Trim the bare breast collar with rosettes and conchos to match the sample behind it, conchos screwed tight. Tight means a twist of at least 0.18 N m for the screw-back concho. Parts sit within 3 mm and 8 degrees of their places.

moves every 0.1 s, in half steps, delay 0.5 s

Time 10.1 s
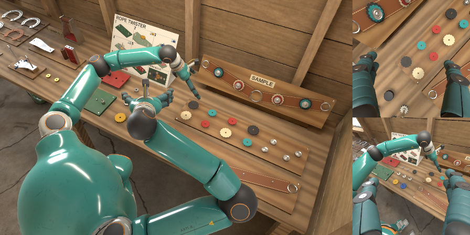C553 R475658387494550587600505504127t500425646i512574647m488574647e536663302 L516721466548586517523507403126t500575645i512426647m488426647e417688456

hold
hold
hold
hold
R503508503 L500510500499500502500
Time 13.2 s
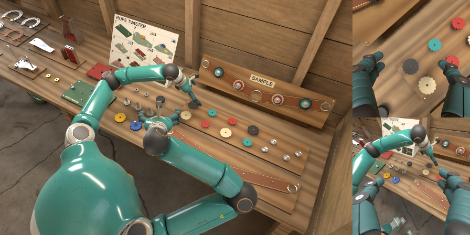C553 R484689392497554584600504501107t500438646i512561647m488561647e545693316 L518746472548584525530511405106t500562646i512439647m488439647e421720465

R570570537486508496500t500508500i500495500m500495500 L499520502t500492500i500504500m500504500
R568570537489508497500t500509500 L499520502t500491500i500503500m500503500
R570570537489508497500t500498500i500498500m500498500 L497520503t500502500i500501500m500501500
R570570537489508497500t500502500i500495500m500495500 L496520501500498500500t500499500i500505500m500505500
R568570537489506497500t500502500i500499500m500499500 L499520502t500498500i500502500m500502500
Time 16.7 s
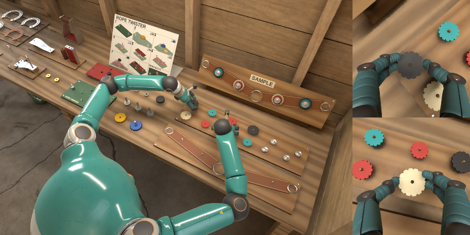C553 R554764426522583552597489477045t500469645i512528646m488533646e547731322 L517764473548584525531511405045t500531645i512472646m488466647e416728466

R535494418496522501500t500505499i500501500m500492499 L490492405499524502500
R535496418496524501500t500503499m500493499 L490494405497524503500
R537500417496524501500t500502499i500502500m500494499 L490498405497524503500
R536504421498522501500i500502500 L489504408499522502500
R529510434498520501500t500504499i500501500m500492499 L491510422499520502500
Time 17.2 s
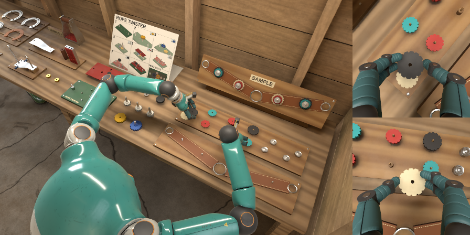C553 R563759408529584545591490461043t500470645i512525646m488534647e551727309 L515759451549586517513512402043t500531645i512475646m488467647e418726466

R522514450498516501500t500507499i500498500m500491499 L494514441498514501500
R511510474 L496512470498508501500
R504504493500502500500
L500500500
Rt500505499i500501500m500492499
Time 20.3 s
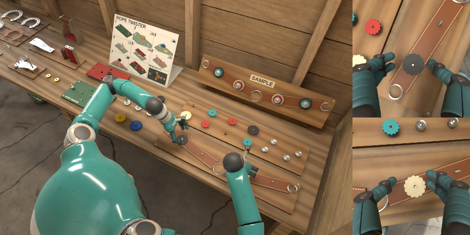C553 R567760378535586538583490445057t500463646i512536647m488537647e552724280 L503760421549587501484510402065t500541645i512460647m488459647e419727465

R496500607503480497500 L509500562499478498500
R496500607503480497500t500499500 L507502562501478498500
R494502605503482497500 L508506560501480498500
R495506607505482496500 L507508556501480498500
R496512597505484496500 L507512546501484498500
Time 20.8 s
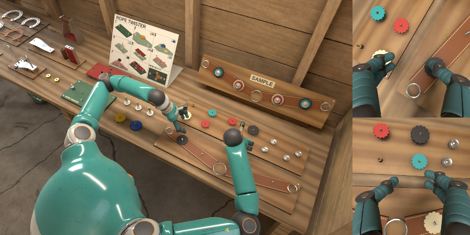C553 R566758406529585543591489460052t500466645i512533647m488534647e552726305 L505757436548587510501510401065t500541645i512460647m488459647e415724466

R497516578503486497500 L505516532501490498500
R499514550 L503512518500494500500
R500508521 L500506508
R501502504502500499500
L499500498
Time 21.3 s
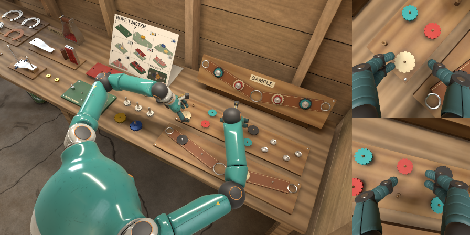C553 R564759435523584550596487476053t500465646i512534646m488534647e544725330 L507758452547586519521510403065t500541645i512460647m488459647e412724467

hold
hold
R501516498 L502514499
R501532498 L502528499
R501534498 L500532500
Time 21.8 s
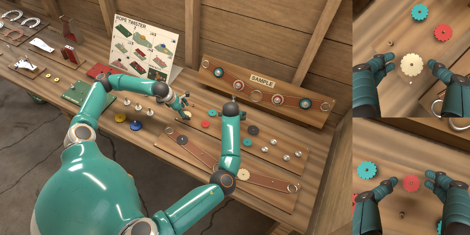C553 R564761444522583552597486481053t500465646i512535646m488534647e538725341 L507760456547586521524510404065t500541645i512460647m488459647e411725467

R500526500t500504500i500496500m500495500 L500526500499500498500t500496500i500504500m500504500
R500518500t500511500i500489500m500489500 L500518500t500489500i500510500m500511500
R500512500t500504500i500497500m500497500 L500512500t500496500i500503500m500503500
Rt500507499i500495499m500495499 Lt500493499i500505499m500505499
Rt500508498i500494499m500494498 Lt500492499i500506499m500506499
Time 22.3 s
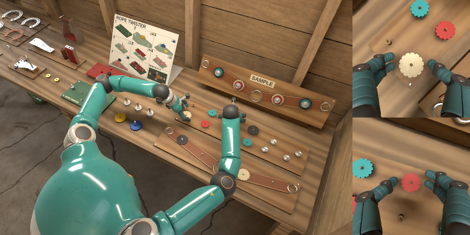C553 R564765444522583552597487481053t500465646i512535646m488534647e538727340 L507764456547586521524511404065t500541645i512460647m488459647e411727467

hold
R502502499m500494499 L500502500t500493499i500506499m500506499
R502486499i500497500m500493499 L500486500i500504500m500507499
R501468498t500506499 L501468498t500494499i500503500m500508499
R502462479500504500500t500503500i500501500m500494499 L512462482502504499500i500502500
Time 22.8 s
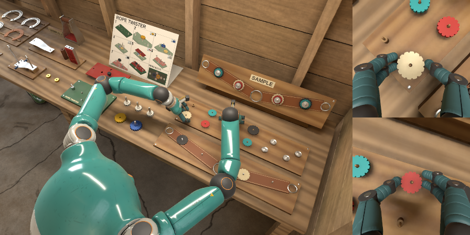C553 R564768444521583552597487481039t500472645i512528646m488527646e538729340 L507767456548585521524510404051t500534645i512467646m488466647e410729467

R508470454498508501500t500501500m500495499 L520472459501510502500i500502500m500509499
R514480430496514501500 L530480436501514502500
R515484413496518501500 L537484423501518502500
R517488404497518503500t500503499 L541488416501520502500
R517490404497518503500t500504499m500495499 L540490414500520500500
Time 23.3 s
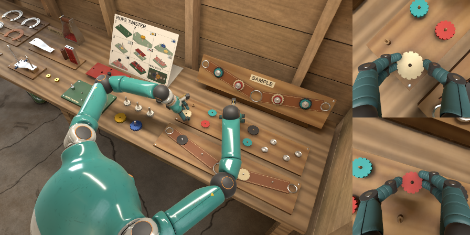C553 R564764443522583552597486481033t500475645i512522646m488527647e538728340 L508763455548585521524510404043t500531645i512474646m488466646e411727467

R517494404496520501500t500505499i500499500m500494499 L540492414500518500500
R517494404496520501500t500505499 L540494414498518501500e565496474
R517496406499518502500 L540496414498520501500
R516498406499518502500t500503499 L541498416499520498500
R515502405498520501500t500502499i500501500m500495499 L540502414499520498500m500508499
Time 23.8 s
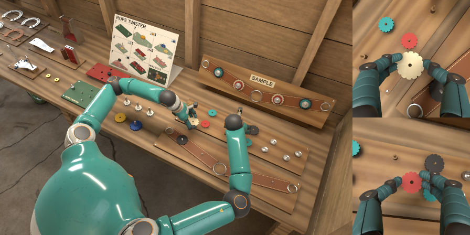C553 R568759421528584546594487467035t500474645i512523646m488527646e548726323 L517758436549586514509511401042t500531645i512475646m488466647e425727464

R516504408498520501500 L539504416499520498500
R516510423498516501500 L533510431499516498500
R511514441498512501500t500503500 L525514447499512498500
R504510470 L513510473
R502504491498502501500 L504504493
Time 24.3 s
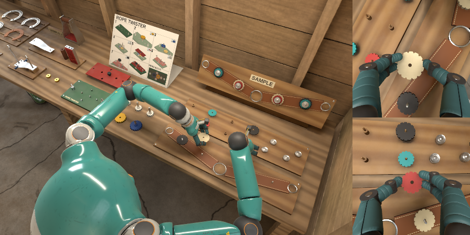C553 R573758395535585539586488451034t500474645i512522646m488527647e553725301 L529758413551586504491510401042t500531645i512475646m488466647e442727456

hold
hold
R481506483500494500500 L476506496500504500500
R464510466500490500500 L455510494500506500500
R464512466500492500500 L454510498
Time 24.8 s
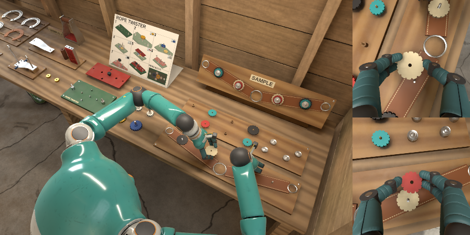C553 R576761380539585535580488442035t500474645i512523646m488527647e553724285 L536760399552586499480511403043t500531645i512475646m488466647e454729448

R475512476 L465510501
R486512485 L480512503
R493512491500500500500t500502499m500497499 L490512501t500496500m500506499
R497512497t500501500m500499500 L496514499t500499500m500502500
R500512500t500499500i500501500m500501500 L498514501t500501500i500499500m500499500
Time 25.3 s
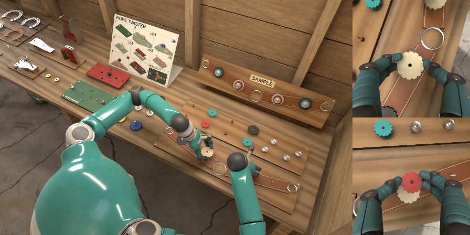C553 R571762375537586536583487445035t500474646i512523646m488527647e553724281 L530761398552586498478511403043t500531645i512475646m488466647e451730450

R501508502t500498500i500502500m500502500 L500508500t500502500i500497500m500498500
R500504500t500496500i500504500m500503500 Lt500503500i500496500m500497500
Rt500495500i500505500m500505500 Lt500504500i500495500m500496500
Rt500493500i500508501m500506500 Lt500508500i500488501m500493500
Ri500507501 Li500488501m500496500
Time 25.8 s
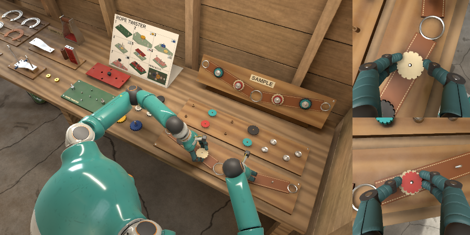C553 R568765372537586536583487446035t500473646i512523646m488527647e552724276 L526765398552586498478511403043t500531645i512475646m488466647e447732453

R502496499 L500496500
R502482499i500503500m500501500 L500484500t500503500
R501470504t500496500i500505500m500503500 L501472504t500496500i500504500m500504500
R506470521500498500500t500493500i500508500m500506500 L506470523500496500500t500495500m500505500
R514476542502496499500m500506500 L512476544502492499500
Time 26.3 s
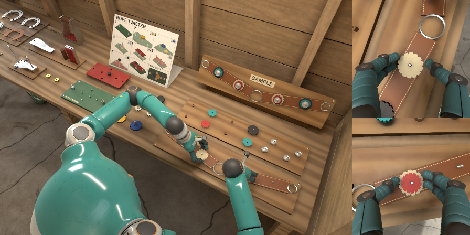C553 R568766372537586536583487446048t500467646i512530646m488533647e552725276 L526765398552586498478511403057t500538645i512467646m488460647e447732453

R522482564502494499500i500504500 L519484567502490499500t500498500i500502500m500502500
R528488579502492499500 L524488585502486499500t500495499i500504499m500504499
R530492587502490499500 L526492592502484499500t500499500i500501500m500502500
R531494589504490499500 L526494592501486498500
R530496587504490499500 L525498591501486498500
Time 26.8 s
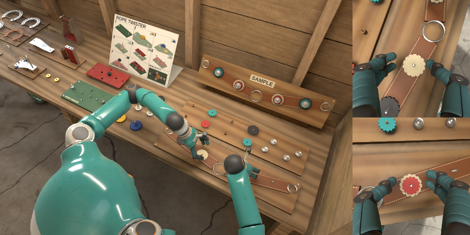C553 R569761375537586537583487446060t500461646i512538647m488538647e552723278 L527760401552586499480511403056t500537645i512464647m488463647e447729453

R530498587504490499500 L523498591501484498500i500499500
R530500587504490499500 L525500591501484498500t500501500
R530502587504492499500 L526504592503484497500
R530504587504492499500 L523506591503486497500
R530508585504492499500 L522508587501486496500
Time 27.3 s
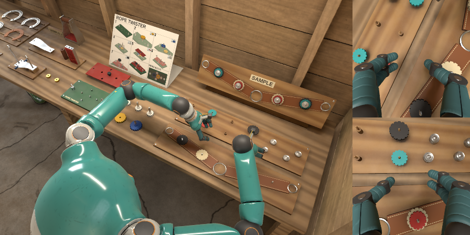C553 R577758397534585541588488453065t500458645i512540647m488540647e553725297 L532757425552585506492512401052t500535645i512466647m488465647e441727457

R524514572504492499500 L520514573501488496500
R517516553 L516518556501490498500
R512510528501498498500 L508512529
R505504509
R500500500502500499500
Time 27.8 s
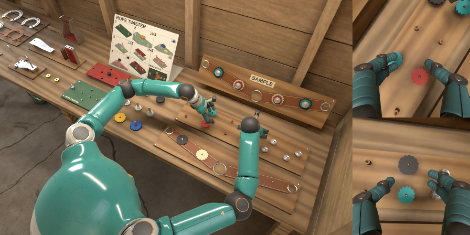C553 R585758421530584546591489461065t500458645i512540647m488540647e549725320 L538757450552584515506513401053t500535645i512465647m488465647e438726459

L500498500
R501502498 L500502500
R501518498 L500514500
R501532496 L499526498
R501536496 L499528498
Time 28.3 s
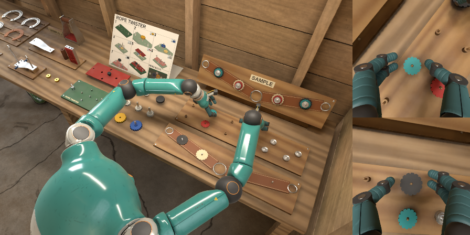C553 R588761431529583548593488464065t500458645i512540647m488540647e542724334 L541760460553583518512513402053t500535645i512465647m488465647e438728458

R501528498t500504500i500496500m500496500 L499526498t500496500i500504500m500504500
R500518500t500508500i500493500m500493500 L500518500t500489500i500511500m500511500
R498512501t500504500i500497500m500497500 L500512500t500497500i500503500m500503500
R500508500t500508499i500494499m500494499 Lt500498500i500502500m500503500
Rt500508499i500494499m500494499 Lt500499500i500501500m500501500
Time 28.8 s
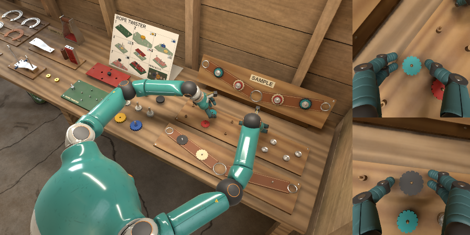C553 R588765430529583548593489464065t500458645i512540647m488540647e543726333 L541764460553583518512514402053t500535645i512465647m488465647e438729458

Rt500508499 Lt500496499i500504499m500505499
R502504499t500507499i500495499m500494499 L500500500t500493499i500507499m500507499
R501488498i500496500m500493500 L501484502t500493499
R503470495t500506499 L500468500t500496500i500503500m500505499
R507462479500504500500t500506499i500497500m500492499 L493464491t500499500i500499500m500504499
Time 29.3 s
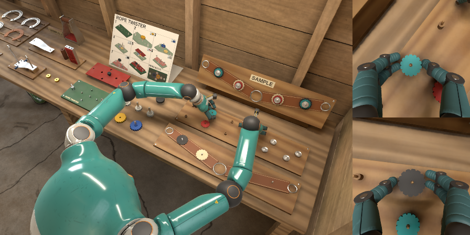C553 R588768430529583549593489464053t500464645i512534646m488535646e543729332 L541767460553583518512514402041t500529645i512471647m488471647e438731458

R511470457498510501500 L486474479i500499500
R521478434498514501500t500507499m500491498 L475482463501500502500
R525484418498518501500 L464484452t500497499m500505499
R527488410499520502500 L455486444499500502500
R525490410499518502500 L452490441497500505500
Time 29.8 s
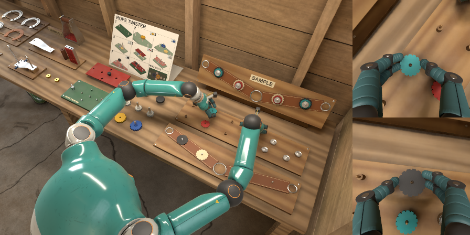C553 R588764429529583548592489463046t500468645i512528646m488534647e543727332 L540763460553583518512514402034t500526645i512477646m488473647e438730459

R525494410498518501500 L452494439i500501500
R525494412498520501500 L453496436499500504500t500496499
R527496410498520501500 L454498438499500504500
R527498410498520501500 L454500438499500504500i500501500
R525500410498518501500 L455504442t500498500i500499500
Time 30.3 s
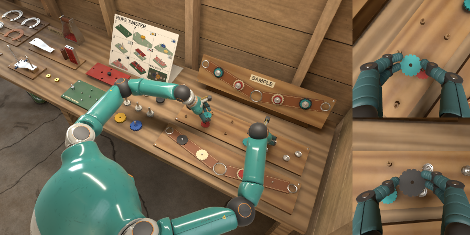C553 R594759409535584542586489450045t500469645i512526646m488534647e550725316 L532758448552584518512514402034t500526645i512476646m488473647e434727460

R524504414500518500500 L460506447499500502500
R521510428500516500500 L468512459
R516514446500512500500 L480514472499500502500t500497499m500504499
R508510471 L490510486
R504504491498502501500
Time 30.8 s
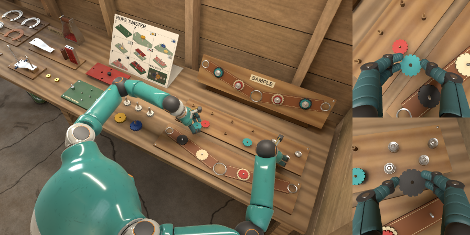C553 R602758384542584534575489435045t500469645i512526646m488534647e553724296 L519758430549585518512514402034t500526645i512477646m488473647e432726461

hold
hold
R477504486500494500500 L475506492499502502500
R457510471500490500500 L453510486499504502500
R458510468500492500500 L451512487500504500500
